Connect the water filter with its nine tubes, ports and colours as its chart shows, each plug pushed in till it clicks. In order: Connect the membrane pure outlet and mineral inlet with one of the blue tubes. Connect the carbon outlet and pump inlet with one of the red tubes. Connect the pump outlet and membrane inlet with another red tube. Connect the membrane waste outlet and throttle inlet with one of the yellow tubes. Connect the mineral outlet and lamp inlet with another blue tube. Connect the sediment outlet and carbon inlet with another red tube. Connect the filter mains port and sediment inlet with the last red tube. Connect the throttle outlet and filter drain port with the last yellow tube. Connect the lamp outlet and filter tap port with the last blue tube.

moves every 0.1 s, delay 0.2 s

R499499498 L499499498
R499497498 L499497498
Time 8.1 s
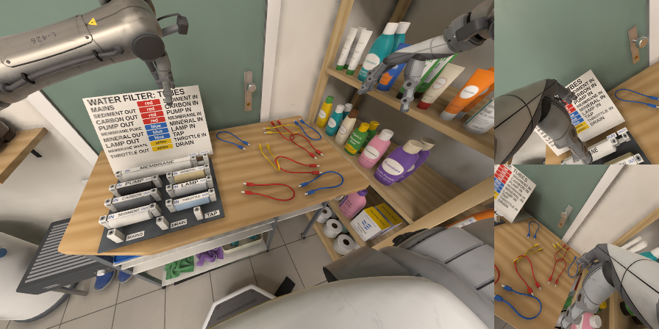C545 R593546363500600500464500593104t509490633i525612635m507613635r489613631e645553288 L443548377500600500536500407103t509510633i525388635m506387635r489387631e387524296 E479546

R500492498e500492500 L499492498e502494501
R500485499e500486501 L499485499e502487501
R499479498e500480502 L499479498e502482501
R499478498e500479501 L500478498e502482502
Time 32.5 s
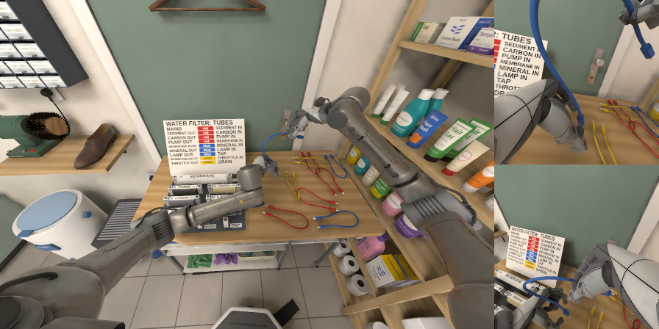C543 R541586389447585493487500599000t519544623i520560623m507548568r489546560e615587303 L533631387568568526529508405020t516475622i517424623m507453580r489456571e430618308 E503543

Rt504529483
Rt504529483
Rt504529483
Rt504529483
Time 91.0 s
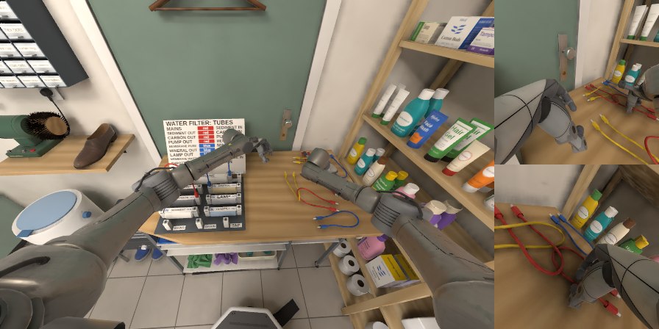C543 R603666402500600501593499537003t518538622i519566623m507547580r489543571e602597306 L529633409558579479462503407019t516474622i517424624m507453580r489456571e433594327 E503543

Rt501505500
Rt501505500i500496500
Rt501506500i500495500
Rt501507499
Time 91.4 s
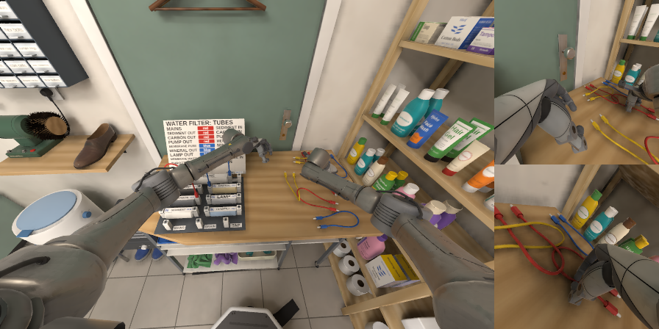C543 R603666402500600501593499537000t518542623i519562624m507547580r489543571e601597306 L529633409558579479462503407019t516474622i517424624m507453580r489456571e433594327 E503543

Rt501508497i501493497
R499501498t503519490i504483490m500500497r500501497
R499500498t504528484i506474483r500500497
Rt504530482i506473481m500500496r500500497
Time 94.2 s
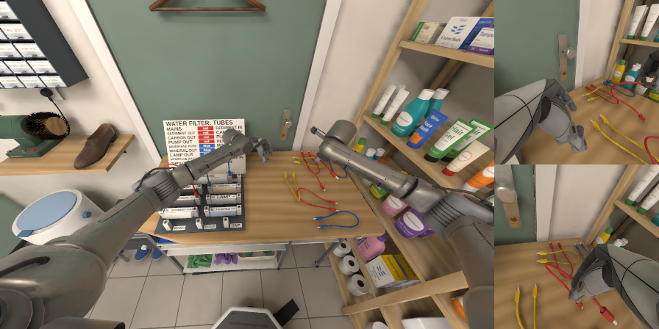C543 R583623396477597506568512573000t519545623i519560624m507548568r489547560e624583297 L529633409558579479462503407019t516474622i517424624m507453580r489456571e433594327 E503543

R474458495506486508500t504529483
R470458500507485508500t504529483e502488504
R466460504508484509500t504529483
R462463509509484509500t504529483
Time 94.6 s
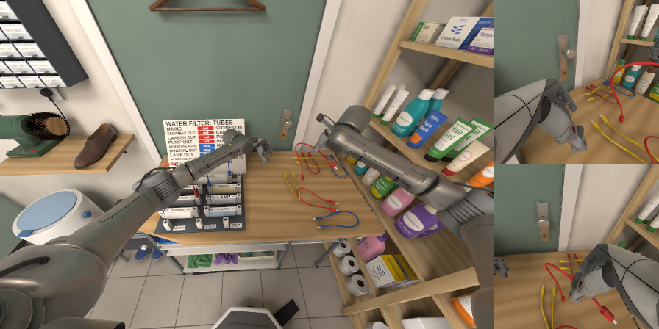C543 R573606393465593508550511586000t519545623i519560624m507548568r489547560e628579295 L529633409558579479462503407019t516474622i517424624m507453580r489456571e433594327 E503543

R461468513510485508500t504529483
R467476513508489507500t504529483
R477485509506493505500t504529483
R488492504503496503500t504529483
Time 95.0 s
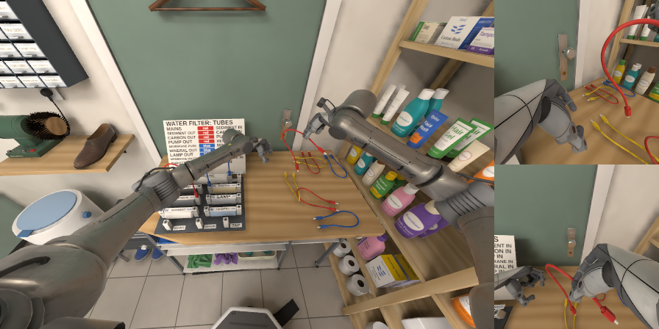C543 R558591397453588510528504596000t519546623i519560624m507548568r489547560e625575299 L529633409558579479462503407019t516474622i517424624m507453580r489456571e433594327 E503543

Rt504529483
Rt504529483
Rt504529483
Rt504529483
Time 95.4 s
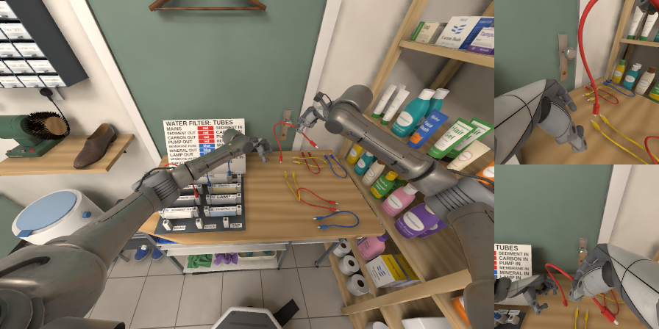C543 R552587400448585511521501598000t519546623i519560624m507548568r489547560e623576301 L529633408558579479462503407019t516474622i517424624m507453580r489456571e433594326 E503543

Rt504529482
Rt504529482
Rt504529483
Rt504529483
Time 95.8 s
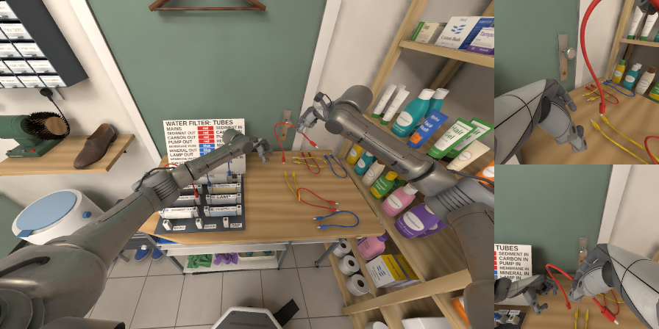C543 R552587400448585511521501598000t519546623i519560624m507548568r489547560e623576301 L529633409558579479462503407019t516474622i517424624m507453580r489456571e433594327 E503543

Rt504529483
Rt504529482
Rt504529482
Rt504529483
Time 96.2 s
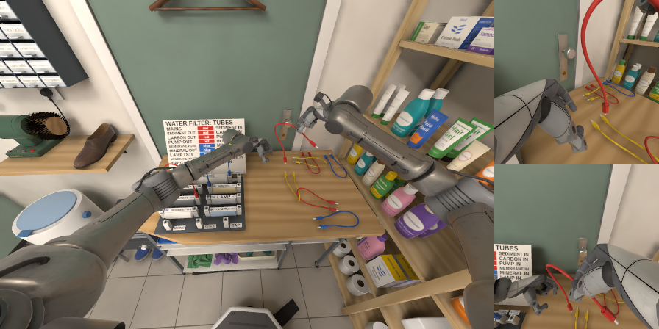C543 R552587400448585511521501598000t519546623i519560624m507548568r489547560e623576301 L529633409558579479462503407019t516474622i517424624m507453580r489456571e433594327 E503543

Rt504529483
Rt504529483
Rt504529482
Rt504529482
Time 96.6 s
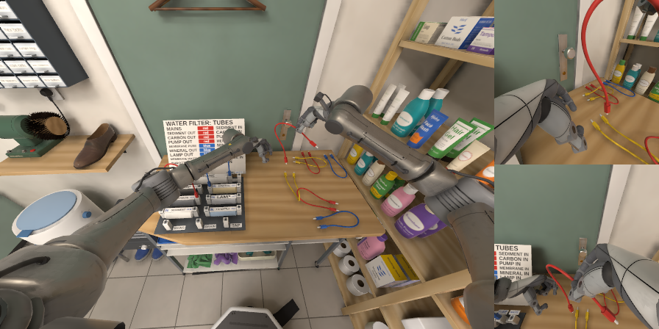C543 R552587400448585511521501598000t519546623i519560624m507548568r489547560e623576301 L529633409558579479462503407019t516474622i517424624m507453580r489456571e433594327 E503543

Rt504529483
Rt504529483
Rt504529482 L501499498500500499500
Rt504529482 L509500498497499495500
Rt504529483 L518502496494499492500
Rt504529483 L527501493492498490500
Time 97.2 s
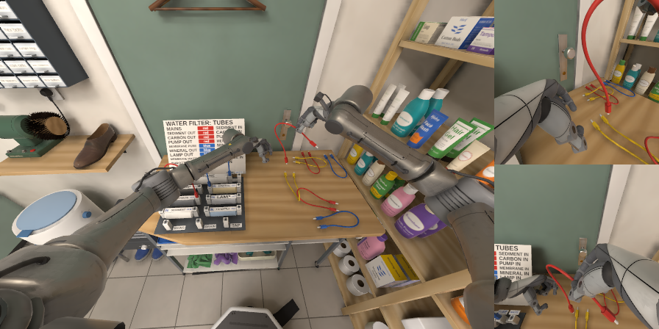C543 R552587400448585511521501598000t519546623i519560624m507548568r489547560e623576301 L529633408558579479462503407019t516474622i517424624m507453580r489456571e433594327 E503543

Rt504529482 L532498491493498491500
Rt504529482 L529495490495499494500
Rt504529483 L523493491
Rt504529483 L515494493
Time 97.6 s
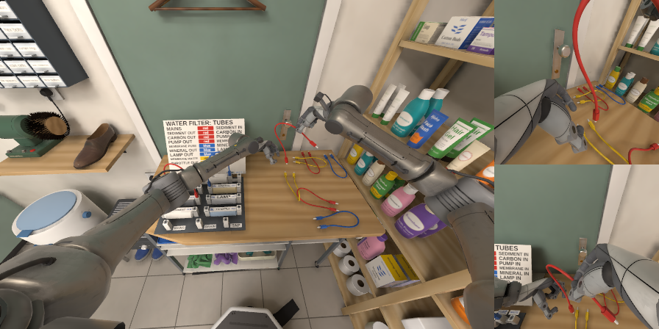C543 R552587400448585511522501598000t519546623i519560624m507548568r489547560e623576301 L540633406568568472464498407019t516474622i517424624m507453580r489456571e442596326 E503543

Rt504529482 L509496494
Rt504529482
Rt504529483 L500498498
Rt504529483
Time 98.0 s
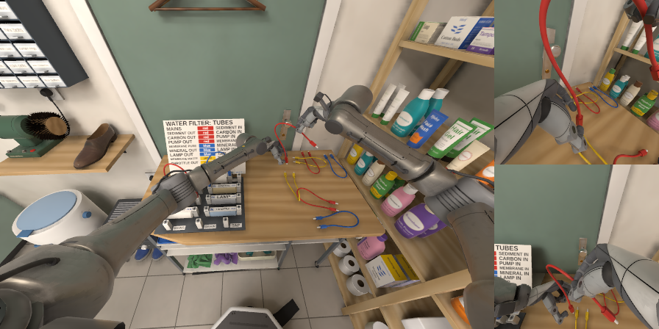C543 R552587400448585511521501598000t519546623i519560624m507548568r489547560e623576302 L548631404569566471464497407019t516474622i517424624m507453580r489456571e446596326 E503543

Rt504529482
Rt504529482 Lt500499500i500502500
Rt504529483 Lt501496500i501505500
Rt504529483
Rt504529482 Lt501496500i501505500
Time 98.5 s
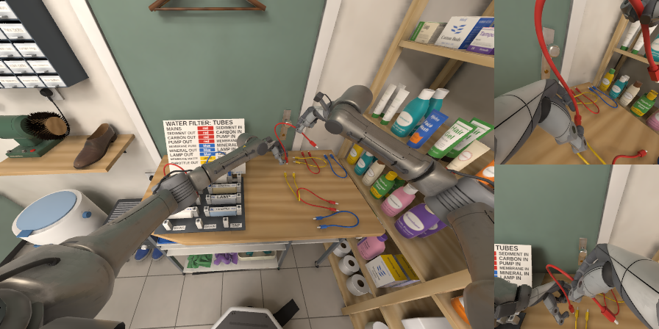C543 R552587400448585511521501598000t519546623i519560624m507548568r489547560e623576301 L549631404569566471464497407019t516474622i517424624m507453580r489456571e447596326 E503543

Rt504529482 Lt500496500i500505500
Rt504529483 Lt501496500i500505500
Rt504529483 Lt500496500i500505500
Rt504529482 Lt501496500i501505500
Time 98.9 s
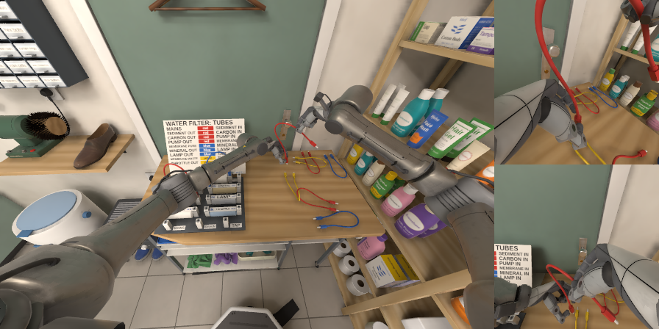C543 R552587400448585511521501598000t519546623i519560624m507548568r489547560e623576301 L549631404569566471464497407011t517469622i518431624m507453580r489456571e447596326 E503543

Rt504529482 Lt501496501i501505500
Rt504529482 Lt501496501i501505500
Rt504529483 Lt499500500i500501499
Rt504529483 Lt501490496i502511494m500500499r500500498
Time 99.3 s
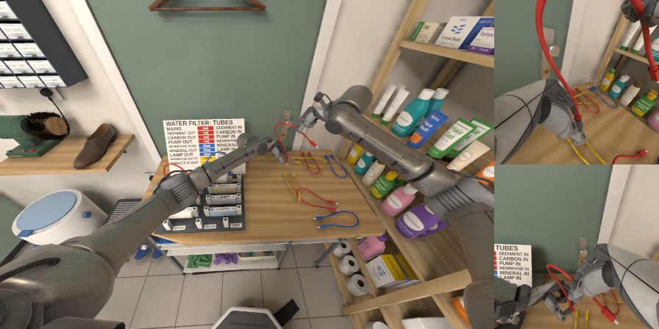C543 R552587400448585511521501598000t519546623i519560624m507548568r489547560e623576301 L549631404569566471464497407003t517464622i519436624m507453580r489456571e447596326 E503543

Rt504529482 Lt502480490i504520487m500500496r500500497
Rt504529482 Lt503474487i505525484r500500497
Rt504529482 Lt503475488i505523485m500500497r500500497
Rt504529483 Lt503474488i505524485m500500497r500500497
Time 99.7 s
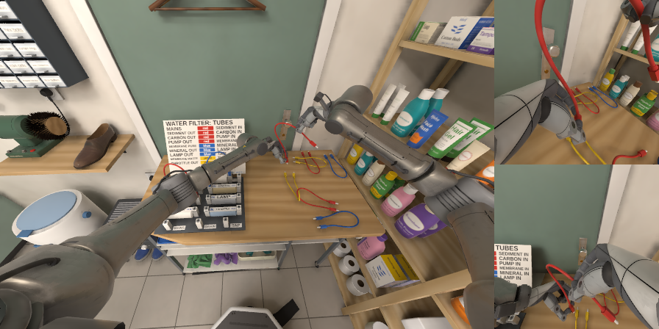C543 R552587400448585511521501598000t519546623i519560624m507548568r489547560e623576301 L549631404569566471464497407001t518463622i519438623m507453578r489456569e447596326 E503543

Rt504529483 Lt503474488m500500497r500500497
Rt504529482 Lt503474488m500500497r500499497
Rt504529482 Lt503474488m500500497r500499497
Rt504528483i506474482 Lt503474488m500500497r500499497
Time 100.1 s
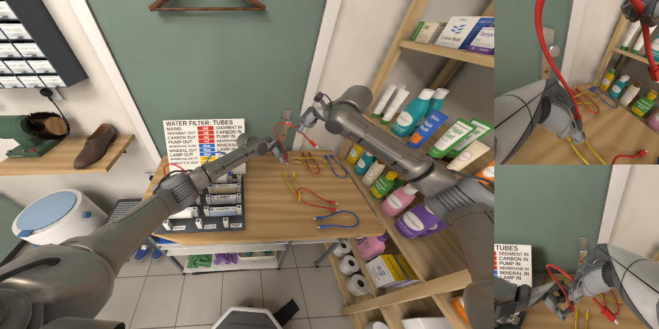C543 R552587400448585511521501598000t519546623i519560624m507548568r489547560e623576301 L549631404569566471464497407001t518463621i519438623m507453574r489456566e447596326 E503543

Rt501516490i503484489m500500502r500499503 Lt503474488m500500497r500499497
Rt499495497i500503497m500499508r500499505 Lt503474488m500499497
Rt497481499i498515500m500498509r500497508 Lt503474488r500499498
Rt497478500i497516501m500499508r500499506 Lt503474488r500499499
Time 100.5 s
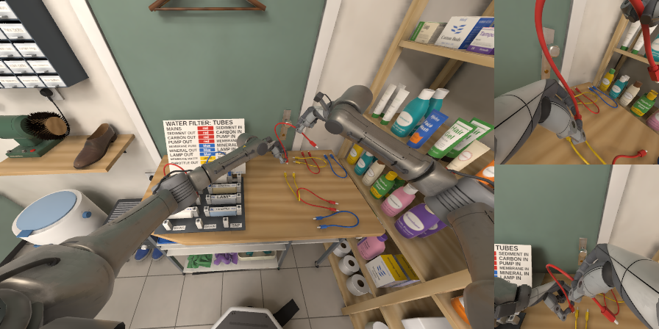C543 R552587400448585511521501598000t519546623i519560624m507548568r489547561e623576301 L549631404569566471464497407001t518462622i520438623m507453570r489455562e447596326 E503543

Rm500500505r500499505 Lt503474488
Rt499494500i499504500r500499503 Lt503474488
Rt500500501 Lt503474488
Rt500501500i500499500 Lt503474488
